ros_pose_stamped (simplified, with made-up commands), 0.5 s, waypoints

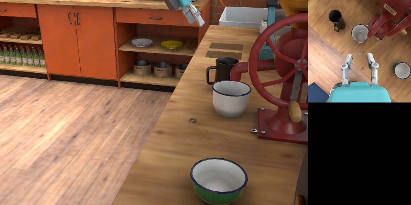R 364 914 314, 3 56 -82, 100 -3 2, 34. Camera 1121 357 520, -78 44 -44, 49 87 -1
pose: {position: {x: 0.3635, y: 0.9139, z: 0.3137}, orientation: {x: -0.682, y: -0.669, z: -0.220, w: 0.199}}
gripper: {position: 0.0338}

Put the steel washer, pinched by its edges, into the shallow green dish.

pose: {position: {x: 0.3790, y: 0.9281, z: 0.3145}, orientation: {x: -0.700, y: -0.647, z: -0.221, w: 0.205}}
